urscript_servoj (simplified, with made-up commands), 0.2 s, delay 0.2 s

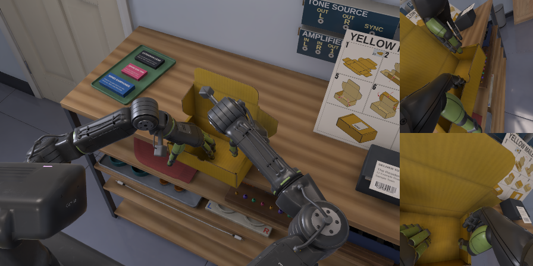R joints 87 26 -78 91 59 -97 91, 553 -94 861, -10 16 -98, 86 -48 -16, 24, tips 15 26 124, 20 67 125, 4 64 123, -12 68 122, -28 70 109. L joints 58 25 -51 99 57 -81 8, 507 38 799, -2 4 -100, -66 75 4, 96, tips 15 12 123, 21 -106 124, 4 -106 125, -13 -107 122, -28 -104 103. Torso joints 269. Base. Camera -51 -345 1704, 55 34 -76, 47 -88 -6
right: servoj([1.5131, 0.4549, -1.3573, 1.5965, 1.0309, -1.6922, 1.5952])
right: rq_move(191)
right: set_thumb([0.015, 0.026, 0.124])
right: set_index([0.020, 0.067, 0.125])
right: set_middle([0.004, 0.064, 0.123])
right: set_ring([-0.012, 0.068, 0.122])
right: set_little([-0.028, 0.070, 0.109])
left: servoj([1.0141, 0.4323, -0.8986, 1.7314, 0.9899, -1.4167, 0.1471])
left: rq_move(0)
left: set_thumb([0.015, 0.012, 0.123])
left: set_index([0.021, -0.106, 0.124])
left: set_middle([0.004, -0.106, 0.125])
left: set_ring([-0.013, -0.107, 0.122])
left: set_little([-0.028, -0.104, 0.103])
set_torso([0.269])
set_base([0.000, 0.000, 0.0000])

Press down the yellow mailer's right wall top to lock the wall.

right: servoj([1.5025, 0.4582, -1.3877, 1.5978, 1.0337, -1.6649, 1.6111])
right: rq_move(185)
right: set_thumb([0.015, 0.027, 0.124])
right: set_index([0.021, 0.067, 0.125])
right: set_middle([0.004, 0.069, 0.126])
left: servoj([1.0174, 0.4219, -0.9121, 1.7054, 0.9984, -1.4363, 0.1419])
left: set_middle([0.004, -0.104, 0.127])
set_torso([0.268])
set_base([0.000, 0.000, 0.0002])
